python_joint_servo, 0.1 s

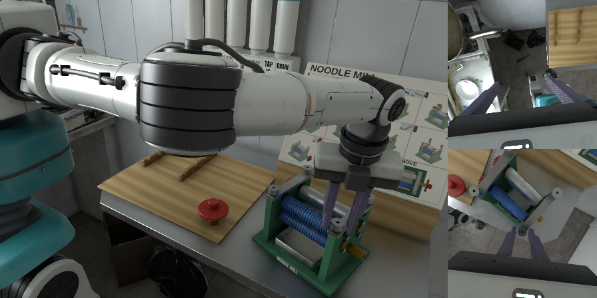R joints 68 110 -80 87 -77 74 -39, 267 -666 172, 12 4 -99, 26 -97 0, 33. L joints 132 55 -95 116 -54 105 -115, 331 230 407, 0 0 -100, 0 -100 0, 128. Torso joints 401. Base. Camera -250 -695 578, 77 42 -47, 49 -87 2
right.servo_j([1.189, 1.914, -1.401, 1.510, -1.347, 1.288, -0.686])
right.gripper.move(0.033)
left.servo_j([2.312, 0.957, -1.663, 2.028, -0.950, 1.834, -2.005])
left.gripper.move(0.128)
torso.move(0.401)
base.move(0.000, 0.000, 0.000)

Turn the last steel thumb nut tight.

right.servo_j([1.173, 1.869, -1.372, 1.459, -1.353, 1.356, -1.036])
left.servo_j([2.312, 0.957, -1.663, 2.028, -0.950, 1.834, -2.004])
